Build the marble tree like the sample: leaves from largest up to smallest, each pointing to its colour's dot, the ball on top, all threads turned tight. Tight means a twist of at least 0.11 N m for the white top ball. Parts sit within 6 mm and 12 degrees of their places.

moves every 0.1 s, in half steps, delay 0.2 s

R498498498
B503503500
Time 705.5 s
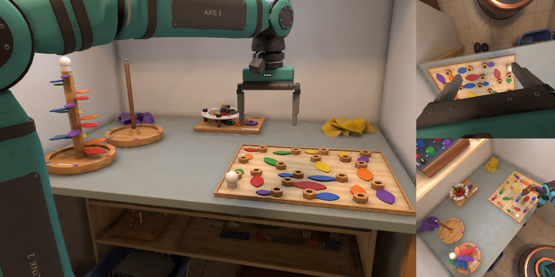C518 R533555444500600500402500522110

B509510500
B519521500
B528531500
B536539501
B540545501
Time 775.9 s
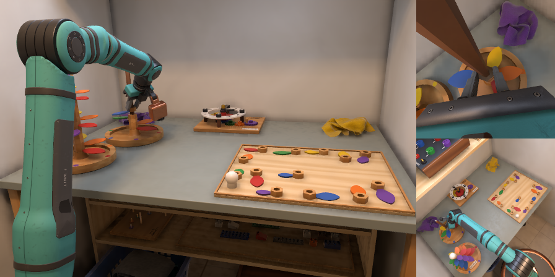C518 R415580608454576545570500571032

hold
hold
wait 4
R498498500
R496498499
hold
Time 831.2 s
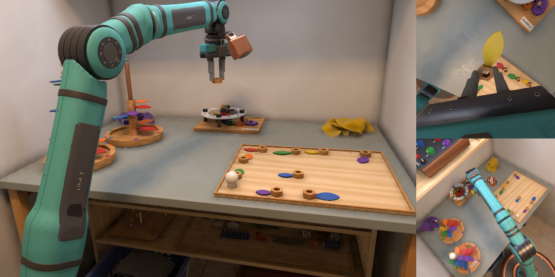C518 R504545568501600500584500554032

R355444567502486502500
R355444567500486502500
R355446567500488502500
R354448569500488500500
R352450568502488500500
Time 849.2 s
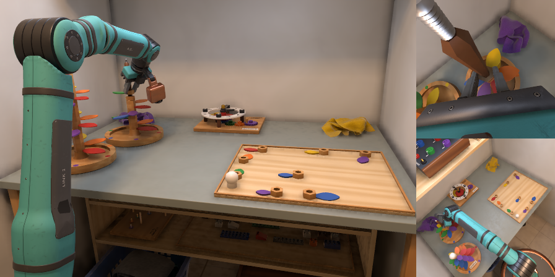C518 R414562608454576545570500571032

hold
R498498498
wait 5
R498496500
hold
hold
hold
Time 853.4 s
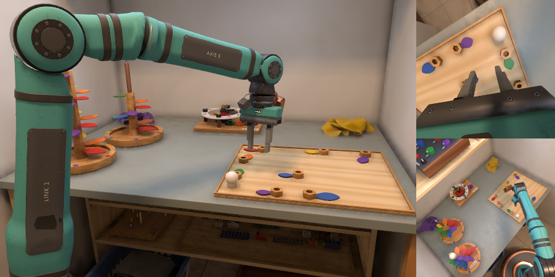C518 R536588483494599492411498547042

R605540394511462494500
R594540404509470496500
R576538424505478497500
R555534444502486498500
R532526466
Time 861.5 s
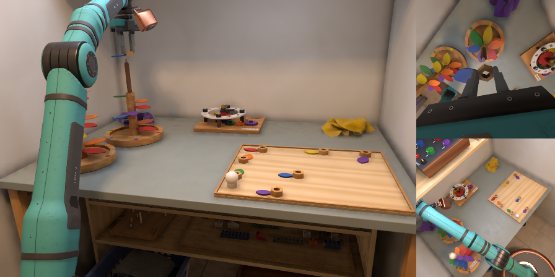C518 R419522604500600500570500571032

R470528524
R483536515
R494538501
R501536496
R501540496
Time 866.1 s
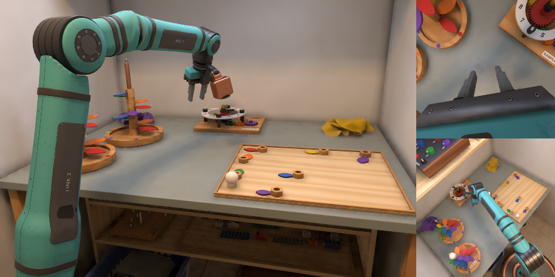C518 R489567576480593531585500553042

R660530440485522493500
R660528440485524493500
R660528440485524493500
R662528441485524493500
R662530441485522493500
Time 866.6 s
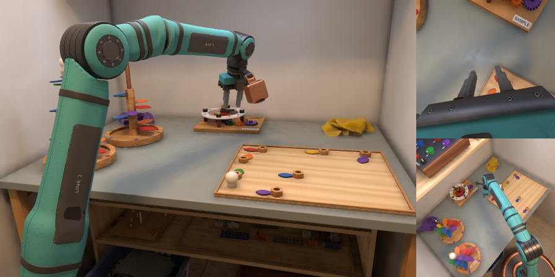C518 R523573564489596525592501539042

R660532440485522495500
R660532442487522495500
R660532442487522495500
R660532442487522495500
R660532442487520495500
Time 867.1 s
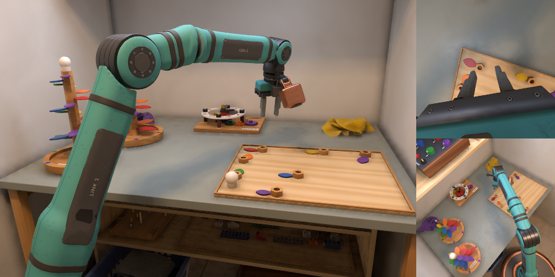C518 R556579552496599516597500524042

R658534442486520497500
R658536442488518497500
R658538442488518497500
R655538444490516498500
R653540445490516498500
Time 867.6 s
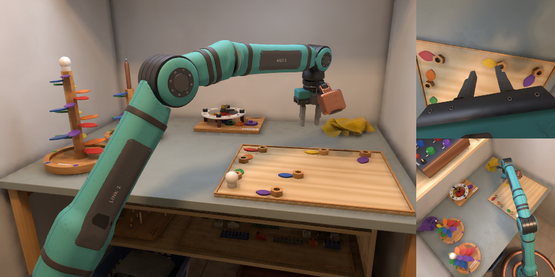C518 R590587540499600507600500510042

R642540447492512498500
R629542452494510499500
R600538462496508499500
R574534471
R543524483
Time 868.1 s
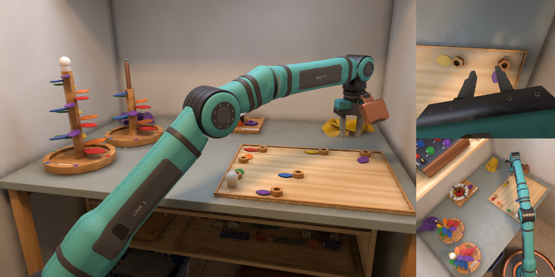C518 R621596529500600501600500500042

R521514490
R507506495
hold
hold
hold
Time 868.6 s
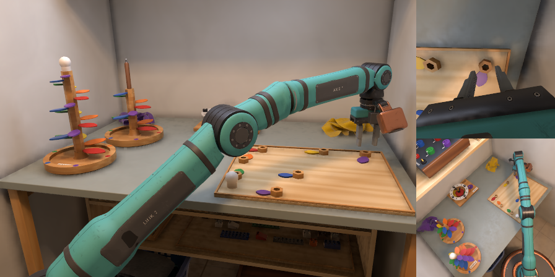C518 R631601525500600500600500497042

hold
hold
R496496499
R494496501
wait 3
R498496498
hold
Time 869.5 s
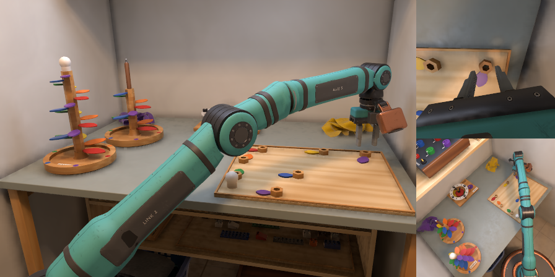C518 R631601526500600500600500497042

R498500498
R498518498
R499536496
R499542496502498500500
R498534498
R497520497
R496508499500500500488
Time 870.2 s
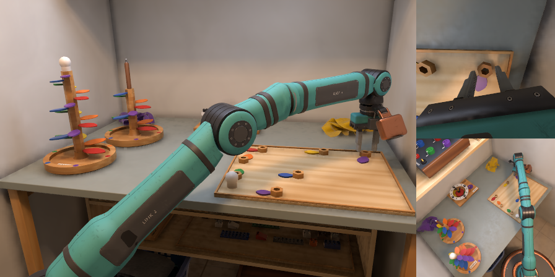C518 R631607525500600500600500498042

hold
hold
hold
R498496498
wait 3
R487474503500500498500
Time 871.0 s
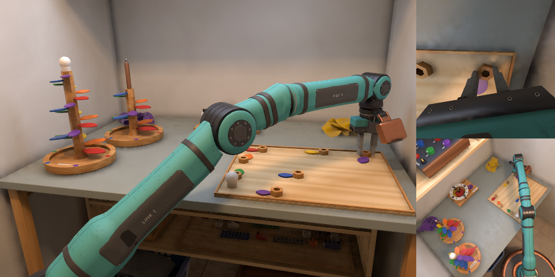C518 R631609525500600500600500498032

R472452508
R443426518500498498500
R416414529500496500500
R391408540500492500500
R373410546500490500500
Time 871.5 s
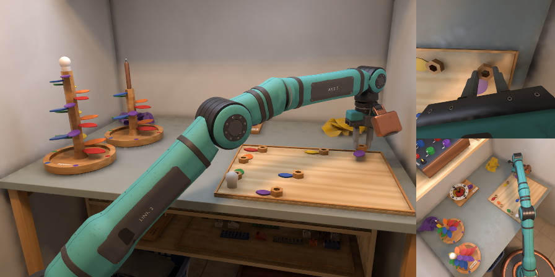C518 R626602527501600500600499498032

R363412548500488500500
R358416551500486500500
R356420551500486500500
R354424552500484500500
R354426552500484500500
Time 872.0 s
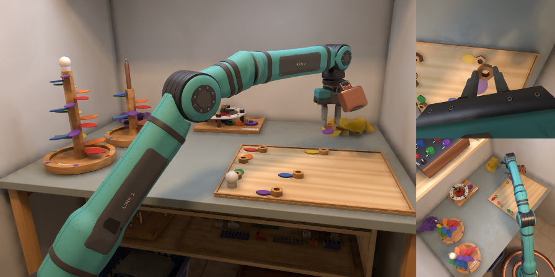C518 R600584537501600500600499506032

R354426552500482500500
R354428552500482500500
R352430552500482502500
R350432551502482502500
R352434552502480502500
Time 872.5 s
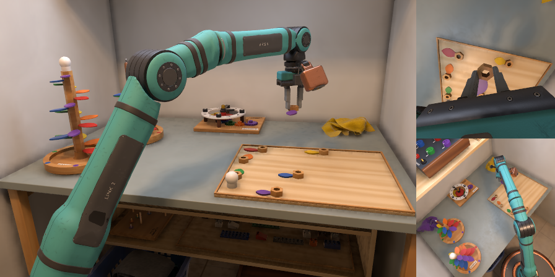C518 R570570548501600500598499518032

R351434554502480500500
R349434553500480500500
R349436553500480500500
R349438553500478500500
R349438553500478500500
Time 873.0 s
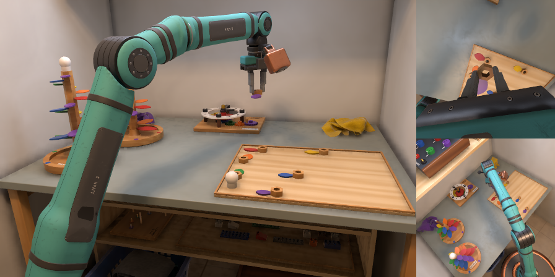C518 R539557559501600500595499532032

R347440555500478502500
R347440555502480502500
R349442555502480502500
R349442553502480500500
R347444553500480500500
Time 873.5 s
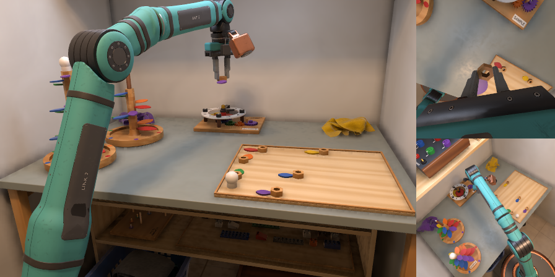C518 R508545571501600500589499546032

R345446554500480500500
R347448555500482502500
R347448555500482502500
R347450555502484502500
R345452556502484500500
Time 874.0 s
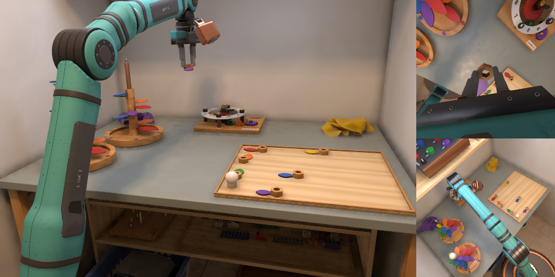C518 R477534582501600500582499558032

R345454554502484500500
R345456556500484500500
R345460554500486502500
R353468554500488502500
R365474547502490502500
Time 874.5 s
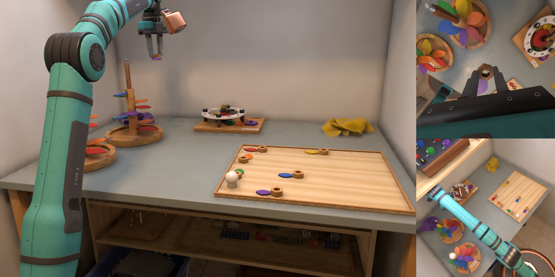C518 R445524594501600500574499567032

R392484538
R416494527502496502500
R447500517
R472502508
hold
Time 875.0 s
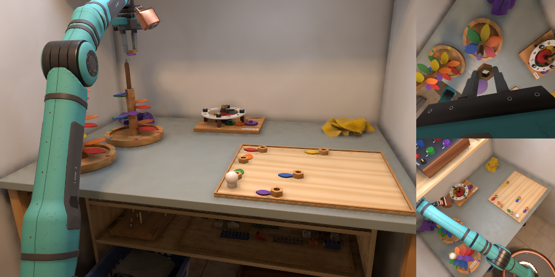C518 R420521603501600501571499571032

R498498498
R500498498
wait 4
R503498495
R505498495
hold
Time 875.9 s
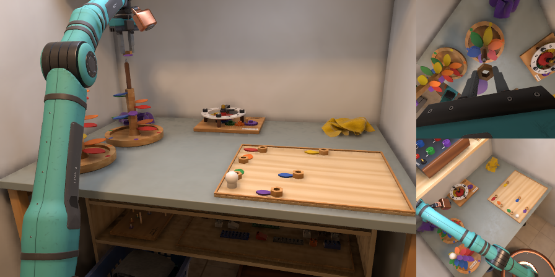C518 R418521604500600501570500571032

hold
hold
R488506510
R475518521498498498500
R475530521
R485538513
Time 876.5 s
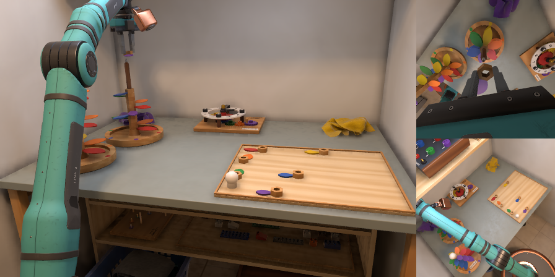C518 R418521604500600501570499571032

R496538501500500500500
R501538496
R500540498
R500544498503500503500
R500546498514500513500
